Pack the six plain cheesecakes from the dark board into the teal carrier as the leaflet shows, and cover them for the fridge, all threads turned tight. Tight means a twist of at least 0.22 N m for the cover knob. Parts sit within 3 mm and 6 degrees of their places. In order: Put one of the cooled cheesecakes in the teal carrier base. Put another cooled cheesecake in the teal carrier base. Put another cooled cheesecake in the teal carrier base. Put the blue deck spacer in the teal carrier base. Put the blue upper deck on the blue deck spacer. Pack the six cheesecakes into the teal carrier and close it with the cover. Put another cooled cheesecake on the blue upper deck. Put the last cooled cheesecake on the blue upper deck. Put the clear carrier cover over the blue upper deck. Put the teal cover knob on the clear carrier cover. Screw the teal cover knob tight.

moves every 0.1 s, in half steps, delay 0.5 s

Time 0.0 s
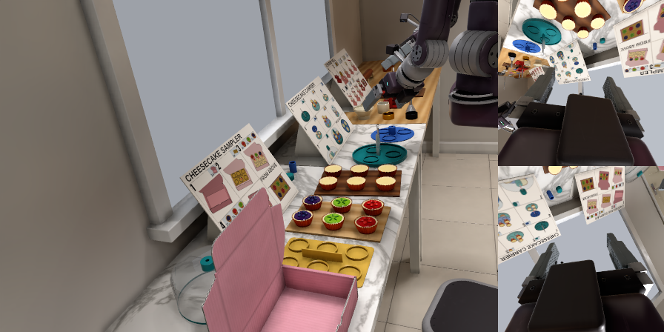C523 R605579600413548487496467406094e678489590 L579592533469567568405483474094e620489501

hold
L500500500498504501500
L498504497494510501500
L498508492489518504500
L494512490485526506500
L493514488482530506500
L491514485481530507500
L490514483482530508500
R503498501 L489514481482530508500
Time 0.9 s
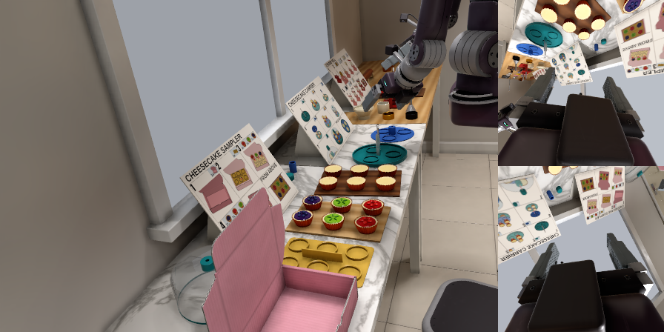C523 R605579600413548487496467406094e678489590 L579593532472569567404481480094e619489501

L486514480481528507500
L483516480479528508500
L480514477480528509500
L479514476480530509500
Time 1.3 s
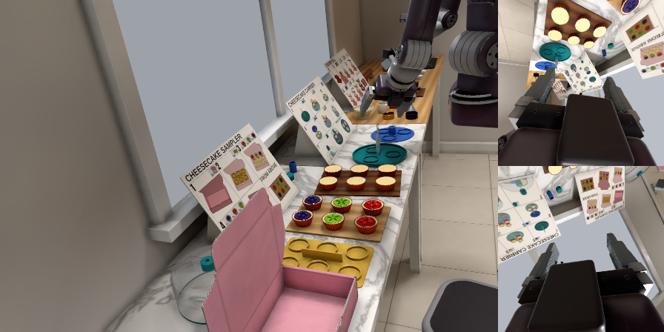C523 R605579600413548487496467406094e678489590 L577596529483576563403475505094e615490500

L477514477480528509500
L474512476479528512500
L471512475479528512500
L470512476479526512500
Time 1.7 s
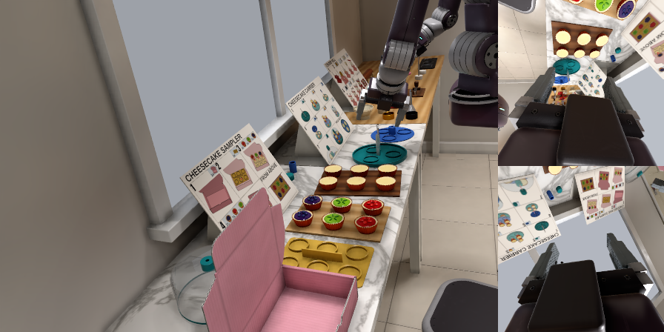C523 R605579600413548487496467406094e678489590 L573600524491584553409472530094e610490500

L465512476479526512500
L462510476479528512500
L462510479480528514500
L462508479480526514500
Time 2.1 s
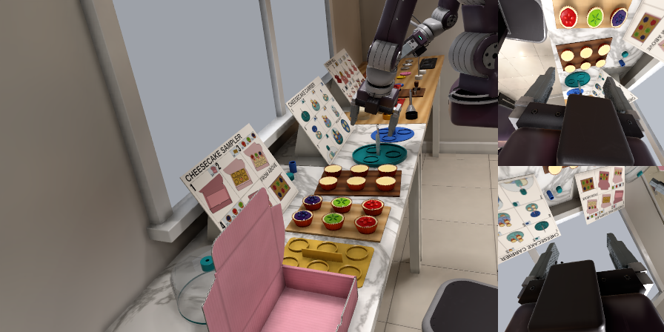C523 R605579600413548487496467406094e678489590 L568603519495591541420471553094e606491501

L458506481480526514500
L457506482480528514500
L455506483481528516500
L452506486483526515500
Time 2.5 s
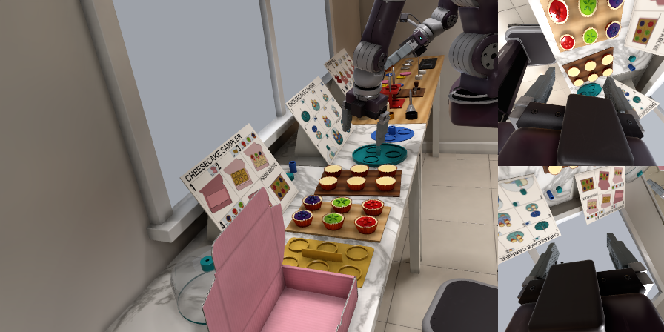C523 R605579600413548487496467406094e678489590 L559606514494596528436474573094e601493501

L452504489483526515500
L451502492482528517500
L448502494482528517500
L447502497484526516500
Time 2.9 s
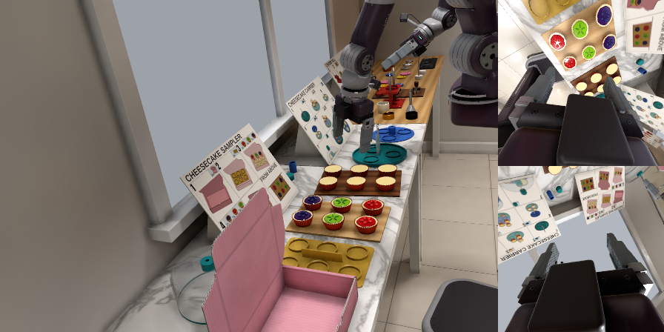C523 R605579600413548487496467406094e678489590 L550608509488598516456480588094e596494503

L452502501487526517500
L457500502489524516500
L467500503489520513500
L477500504492516510500
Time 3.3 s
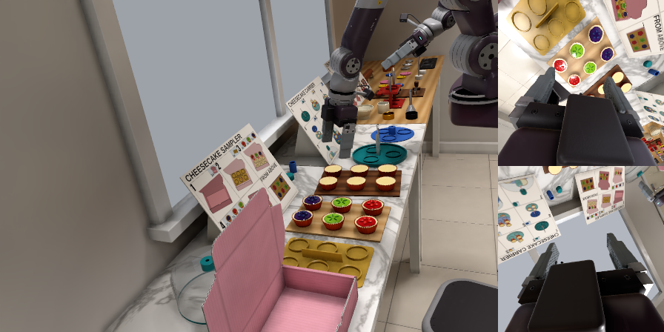C523 R605579600413548487496467406094e678489590 L538609507479598507477489597094e592497504

L486498504497508507500
L496496500499502503500
hold
L503498501
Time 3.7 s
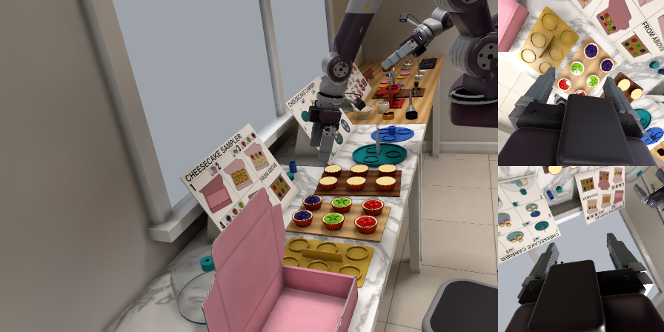C523 R605579600413548487496467406094e678489590 L527609507469595502497497600094e587500506

hold
hold
B500504496
B499514485
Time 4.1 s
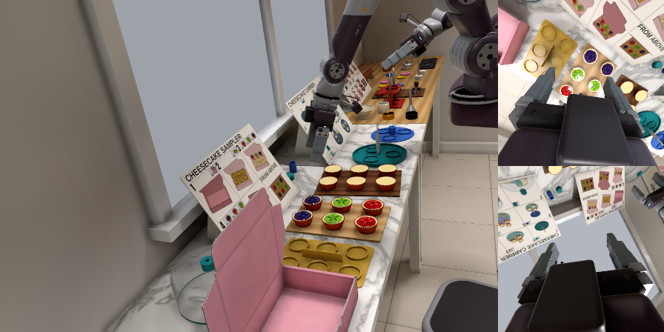C523 R605579600413548487496467406094e678489590 L524609508466594501503500600094e586501506

B499528470
B499541458
B499550448
B499555442
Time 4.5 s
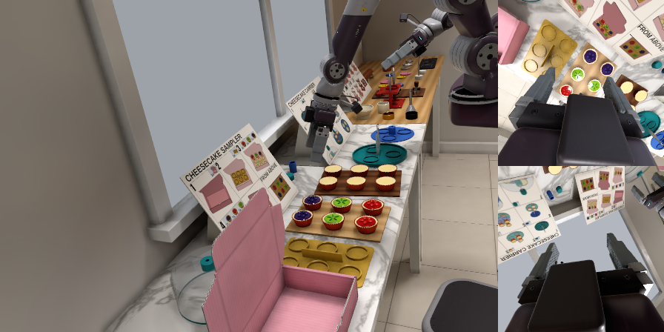C523 R605579600413548487496467406094e678489590 L524609508466594501503500600094e586501506

B499557440
B499554443
B499548450
B499539459
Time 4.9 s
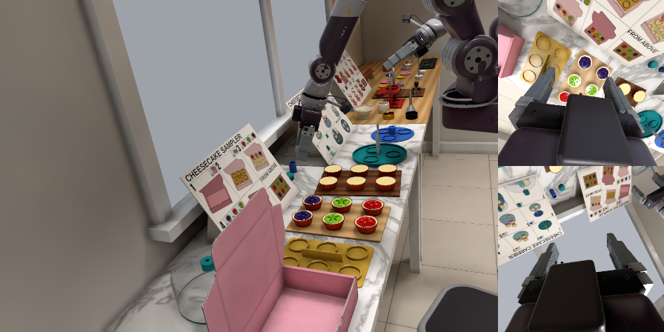C523 R604579596412548495487467407094e676489580 L515609513466594504513500599094e577501505

B499526472
B499512487
hold
hold
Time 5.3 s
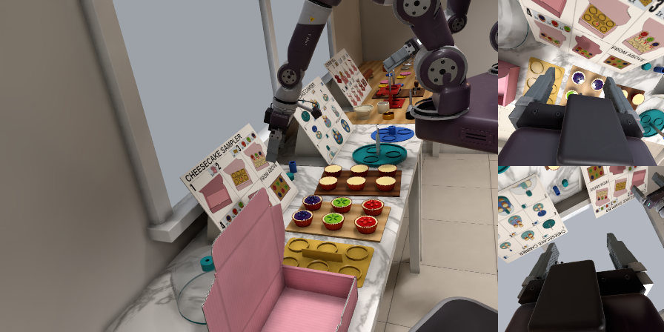C523 R600579588413548511470468410094e669489561 L497610522468594511530500595094e558501504

hold
hold
hold
hold
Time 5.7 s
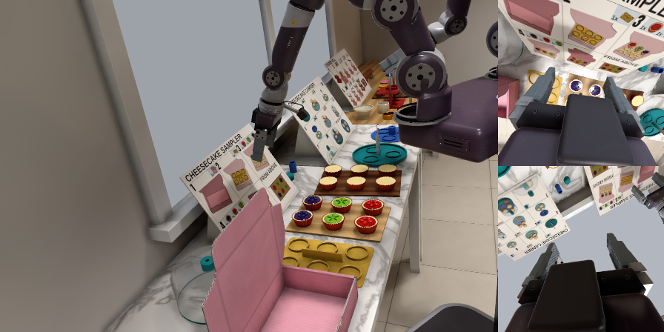C523 R598579585414549517464467413094e664489552 L491610527469594513537500593094e549500505

hold
hold
R502504499494504501500
R497508495485508502500
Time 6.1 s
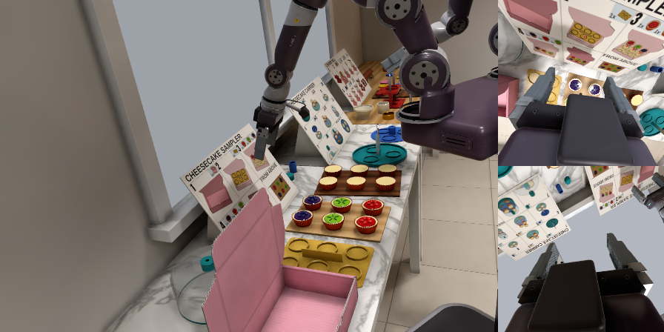C523 R599579586414548517464467413094e664489552 L492609527468594513536500593094e549501504

R496514493475512501500
R496518493470516501500
R493518492468518501500
R494520494466518502500
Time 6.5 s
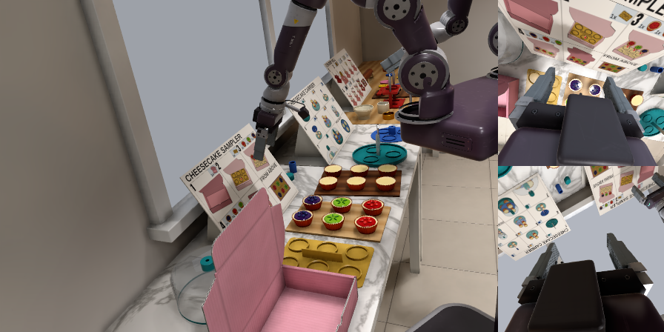C523 R599579586414548517464467413094e664489551 L492609527468594513536500593094e549501504

R494520494469518502500
R494520494468520501500
R493520497468520501500
R493522497469520499500e485510509
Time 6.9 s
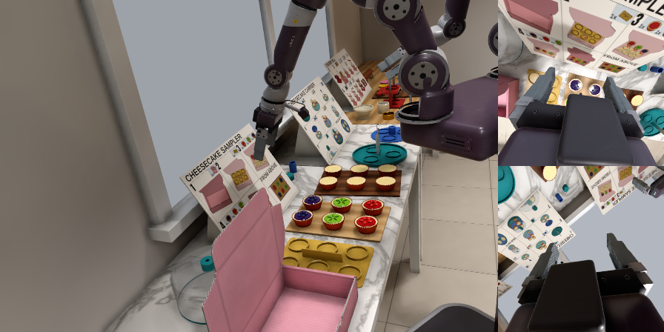C523 R597583584415551516456450425094e662490554 L491610527468594513536500593094e549501504

R492524498469520499500e483512507
R492522498470522501500
R491522501470522501500
R492524502469522499500
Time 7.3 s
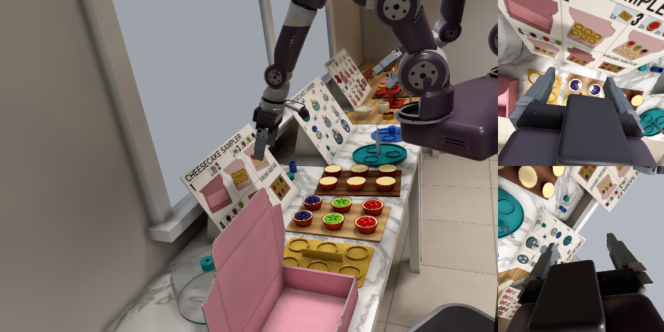C523 R595587583417554515447434447094e658491557 L492610527468594513536500593094e549501504

R490524503471524498500
R489524502471524498500
R490526503472524500500
R489526504474524499500
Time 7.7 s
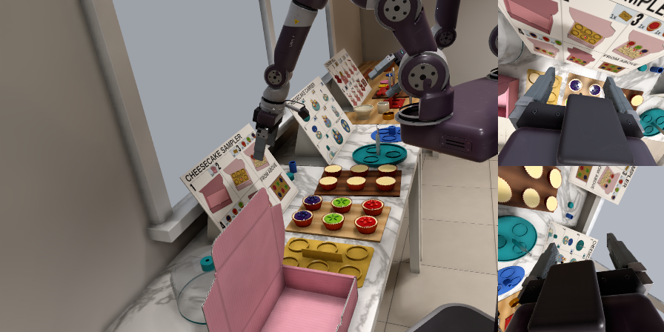C523 R592593583419557515441424473094e654494559 L491609527468594513536500593094e550501504

R490526506473524497500
R490528506473526497500
R488528507474526499500
R487530505476526498500
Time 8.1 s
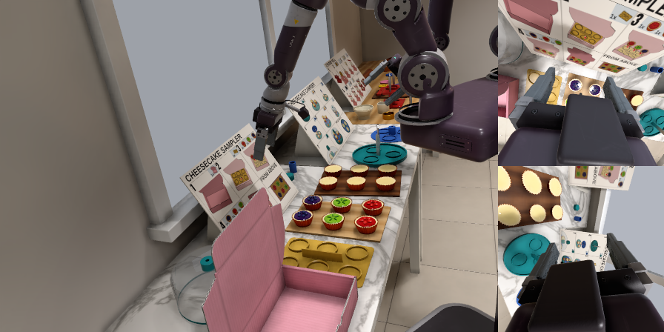C523 R589598584423561515438421503094e648496562 L491610527468594513536500593094e550501504

R488532507475528496500
R486532508475528496486
R488534507477528497500
R488534507477528497500
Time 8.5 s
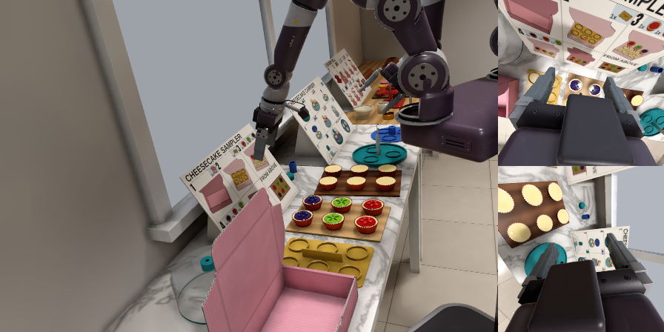C523 R586605586426566517441426531094e642500565 L491610527468594513536500593094e550501504

R488534507476530495500
R488536507478530494500
R488536507479530496500
R490536506479530496500
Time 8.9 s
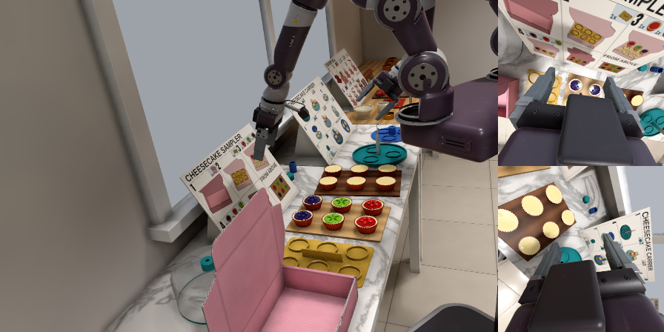C523 R582613588432571518448435556080e636504567 L491610527468594513536500593094e550501504

R489538504480530493500
R490538503480530493500
R492538502480530493500
R492538502482530492500
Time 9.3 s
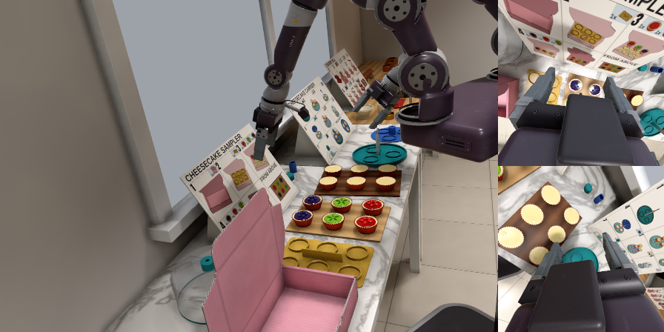C523 R579621590438576520462449577080e629510569 L491610527468594513536500593094e550501504

R493538500482530490500
R493538497482530490500
R495538496482530490500
R497536495482530490500
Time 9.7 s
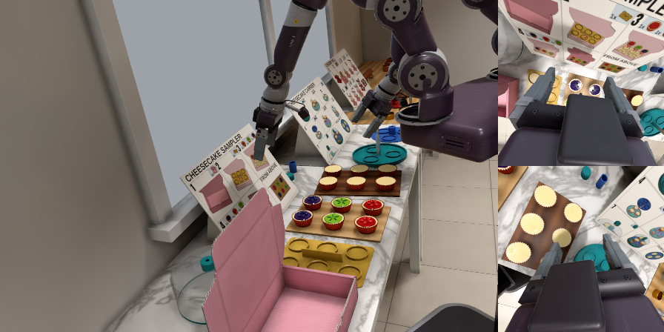C523 R576630591447582520480464591080e623516570 L491610527468594513536500593094e550501504

R499536491482530490500
R503536489483532487500
R502532487483530487500
R501530483483528487500
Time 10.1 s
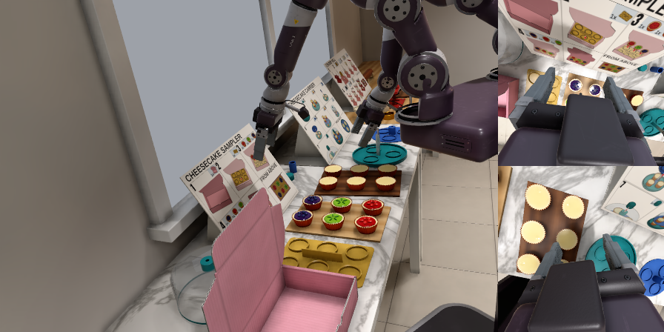C523 R574639591458589519500479598080e617522570 L491610527468594513536500593094e550501504

R506528483485526486500
R507522484487524487500
R505516485491518489500
R505510488492512491500
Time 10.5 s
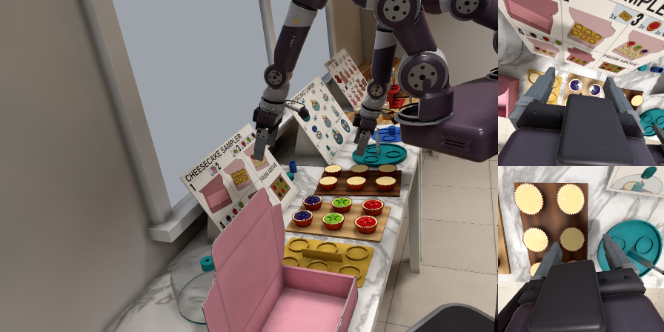C523 R573647589471594515522491597080e612528569 L491610527468594513536500593094e550501504

R503504493495506496500
hold
hold
hold
